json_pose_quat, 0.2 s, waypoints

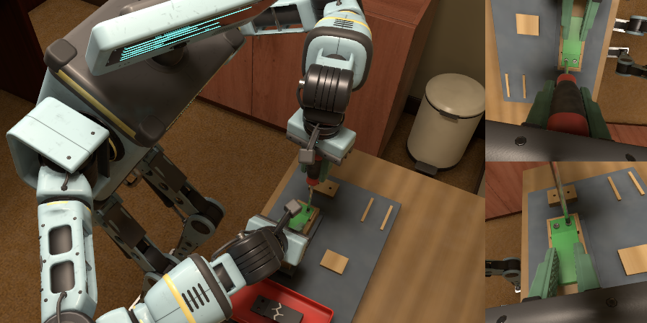R 465 -88 931, 2 79 -61, 100 -1 2, 20. L 474 -29 1050, 0 1 -100, -99 13 0, 29. Base. Camera 652 -632 1821, -31 56 -77, 88 48 0
{"right": {"position": [0.465, -0.088, 0.931], "rotation": [0.306, -0.634, -0.634, -0.319], "gripper": 0.020}, "left": {"position": [0.474, -0.029, 1.050], "rotation": [0.002, -0.658, 0.753, 0.002], "gripper": 0.029}, "base": [0.000, 0.000, 0.000]}

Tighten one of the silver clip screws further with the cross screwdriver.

{"right": {"position": [0.465, -0.088, 0.929], "rotation": [0.305, -0.635, -0.634, -0.317]}, "left": {"position": [0.475, -0.029, 1.046], "rotation": [-0.001, -0.436, 0.900, 0.003], "gripper": 0.000}}
